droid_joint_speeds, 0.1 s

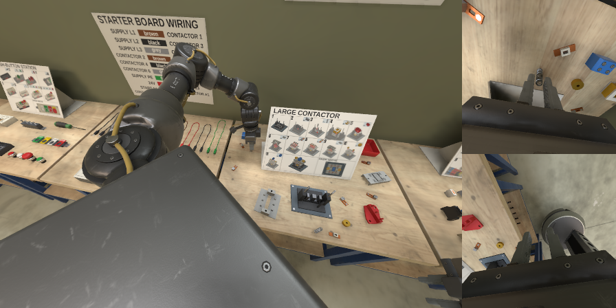R joints 106 38 -118 118 -68 3 -138, 460 -269 150, 0 0 -100, -81 -59 0, 30. L joints 93 53 -122 94 -52 1 84, 522 408 45, 10 -11 -99, 73 68 0, 18. Torso joints 823. Base. Head 51 51. Camera 98 59 652, 39 48 -78, 78 -63 0

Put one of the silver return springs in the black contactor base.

[0.00, -0.01, 0.00, -0.02, 0.00, 0.01, -0.01, 0.73, -0.01, -0.01, 0.00, -0.02, 0.00, 0.01, -0.01, 0.92, 0.000, 0.000, 0.000, 0.00, 0.00, 0.00]
